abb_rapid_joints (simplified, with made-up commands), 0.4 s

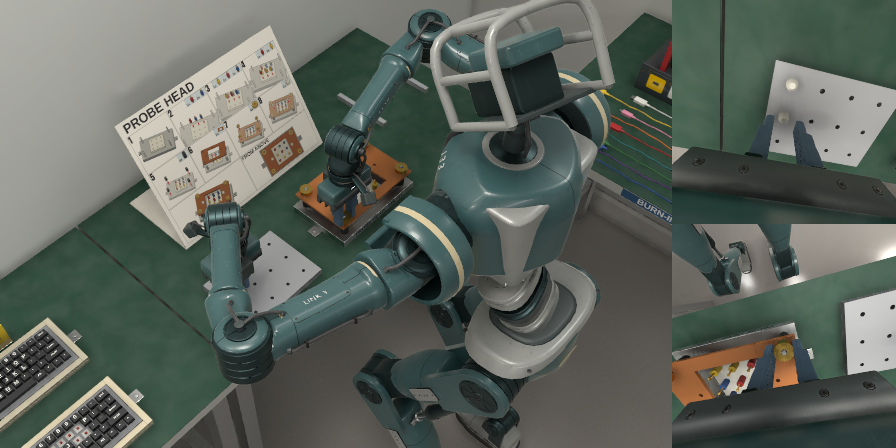R joints 97 -2 -100 100 -85 78 102, 318 95 72, -1 0 -100, 2 100 0, 25. L joints 111 80 -122 120 -92 79 -141, 361 360 53, 0 0 -100, 0 -100 0, 28. Torso joints 328. Base. Camera -385 871 1357, 43 -45 -78, -74 -68 -1
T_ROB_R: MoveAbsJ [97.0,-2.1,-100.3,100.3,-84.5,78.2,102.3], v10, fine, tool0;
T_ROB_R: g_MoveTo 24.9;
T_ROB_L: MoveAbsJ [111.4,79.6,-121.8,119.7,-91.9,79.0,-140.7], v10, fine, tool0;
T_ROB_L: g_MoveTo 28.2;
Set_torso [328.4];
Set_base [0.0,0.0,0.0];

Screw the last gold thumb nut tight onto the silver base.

T_ROB_R: MoveAbsJ [98.8,-2.5,-101.6,100.0,-82.7,76.8,135.4], v20, fine, tool0;
T_ROB_R: g_MoveTo 0.0;
T_ROB_L: MoveAbsJ [111.3,79.5,-121.8,119.6,-91.9,78.9,-140.7], v10, fine, tool0;
Set_base [-0.2,0.1,0.0];
